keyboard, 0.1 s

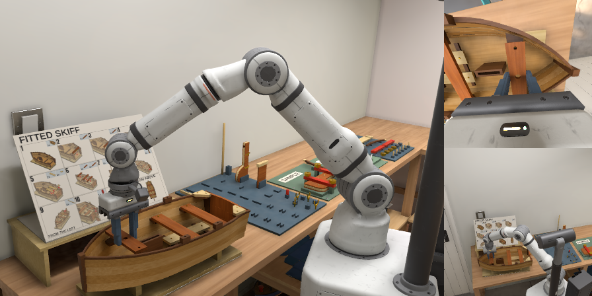R -219 544 960, 0 100 0, -71 0 -71, 34. Camera 698, 1 30 95, 100 -4 0

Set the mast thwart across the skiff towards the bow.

> f2 x33
